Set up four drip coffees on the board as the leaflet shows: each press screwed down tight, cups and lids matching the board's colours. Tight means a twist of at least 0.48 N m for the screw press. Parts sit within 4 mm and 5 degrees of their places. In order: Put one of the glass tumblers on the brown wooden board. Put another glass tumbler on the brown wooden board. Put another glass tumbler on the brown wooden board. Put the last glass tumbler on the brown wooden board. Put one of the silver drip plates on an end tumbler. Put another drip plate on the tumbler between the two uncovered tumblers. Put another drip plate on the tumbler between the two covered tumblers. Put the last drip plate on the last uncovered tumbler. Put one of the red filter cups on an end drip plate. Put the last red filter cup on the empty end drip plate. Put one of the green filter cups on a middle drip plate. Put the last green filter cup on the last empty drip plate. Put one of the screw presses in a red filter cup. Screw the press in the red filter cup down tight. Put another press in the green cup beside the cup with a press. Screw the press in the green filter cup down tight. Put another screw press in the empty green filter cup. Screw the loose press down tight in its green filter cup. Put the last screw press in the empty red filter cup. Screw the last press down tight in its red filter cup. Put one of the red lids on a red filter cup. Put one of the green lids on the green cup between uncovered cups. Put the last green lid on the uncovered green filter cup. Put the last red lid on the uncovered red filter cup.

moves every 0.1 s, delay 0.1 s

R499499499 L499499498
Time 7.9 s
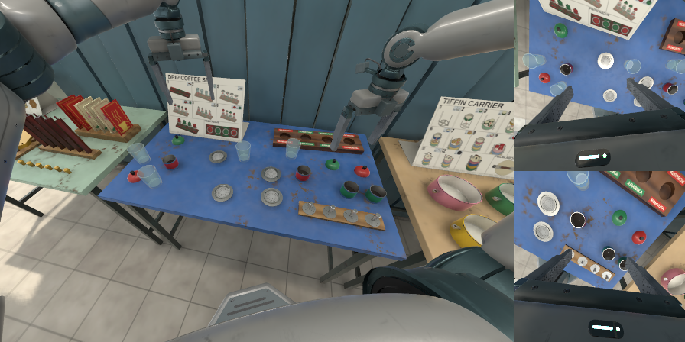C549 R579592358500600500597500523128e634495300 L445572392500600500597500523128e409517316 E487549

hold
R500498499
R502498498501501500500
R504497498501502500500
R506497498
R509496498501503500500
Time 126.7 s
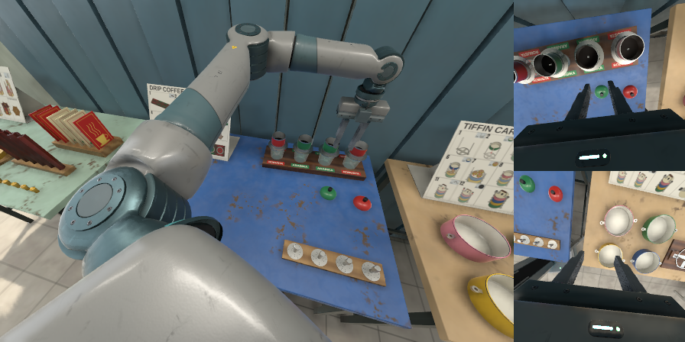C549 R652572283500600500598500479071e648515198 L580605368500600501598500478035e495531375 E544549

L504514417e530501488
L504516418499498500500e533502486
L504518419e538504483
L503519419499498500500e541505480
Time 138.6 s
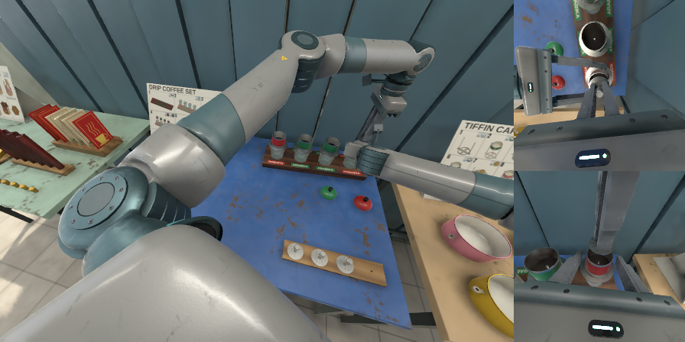C549 R607618387537550578590500457079e625560265 L605605384500600500513500599015e523533360 E544549

hold
hold
R499499499500500500469
hold
hold
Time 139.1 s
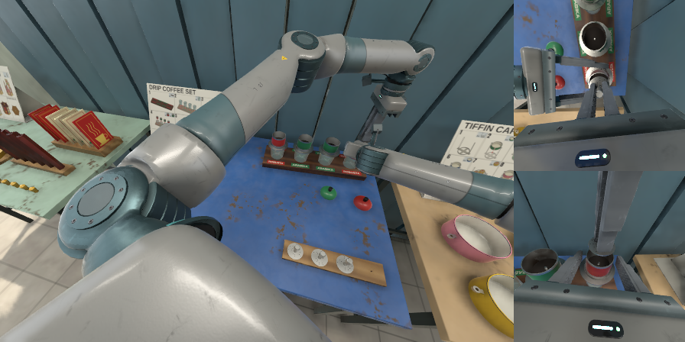C549 R607619387537550578590500457077e625560265 L605605384500600500513500599015e523533360 E544549

hold
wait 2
L499506498
L498515498
L498525498
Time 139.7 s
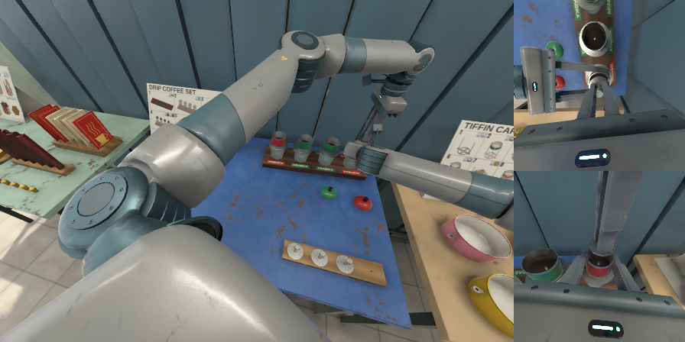C549 R607619387537550578590500457057e625560265 L605605384500600500513500599015e523533360 E544549

L499529498
L500527498
L499523498
L499516499
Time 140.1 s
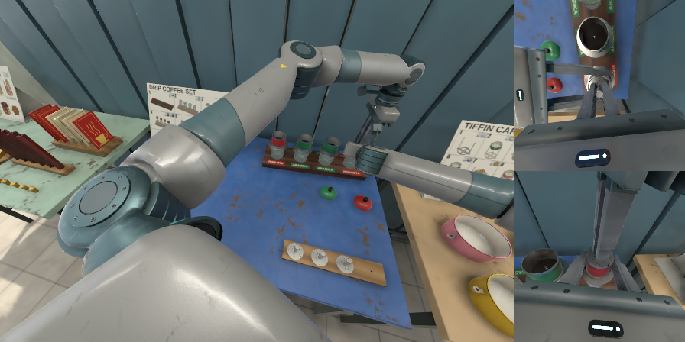C549 R607619387537550578590500457057e625560265 L605614384500600500513500599015e523538361 E544549

L499510499
L499505499
hold
hold
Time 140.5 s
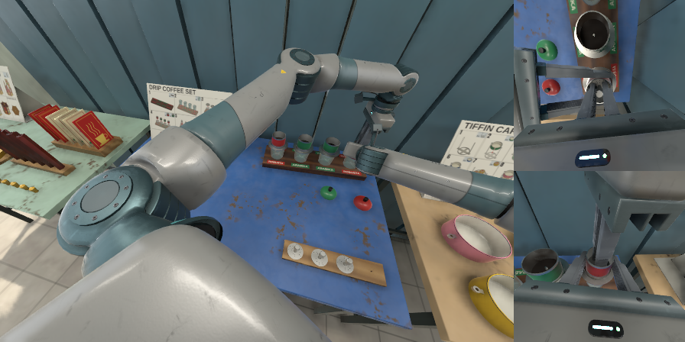C549 R607619387537550578590500457057e625560265 L605619384500600500513500599015e523541361 E544549

L499500499500523500500e504503497
L499500499500546500500
R501499499 L499500499500565500500
L500500499500571500500
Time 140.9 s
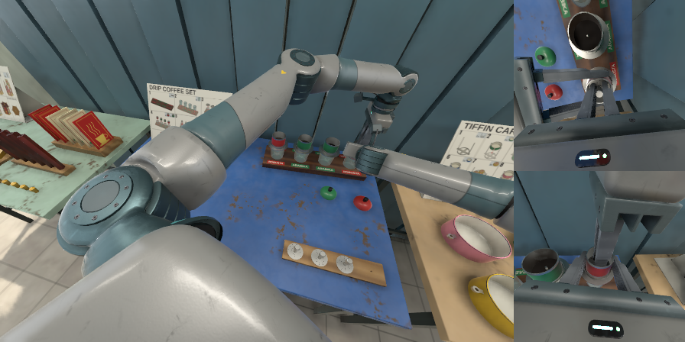C549 R607619387537550578590500457057e625560265 L605620384500600500533500594015e523541362 E544549

L500500499500573500500e503508497
L500500499500573500500
R501499498 L499500498500573500500
L499500498500573500500e504505497
